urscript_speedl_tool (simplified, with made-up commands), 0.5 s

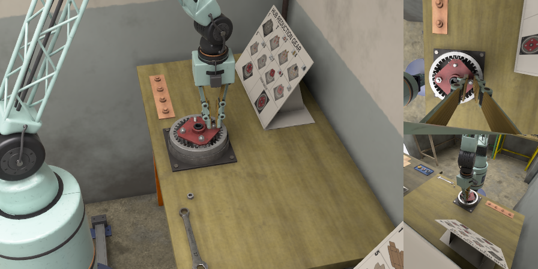R 24 1041 1286, 0 100 0, 99 0 13, 16. Camera 1938, -1 65 76, 100 1 0

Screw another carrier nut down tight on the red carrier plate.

speedl(in_tool([-0.002, 0.008, 0.002, 0.01, 0.00, 1.17]), a=5)
rq_move(242)
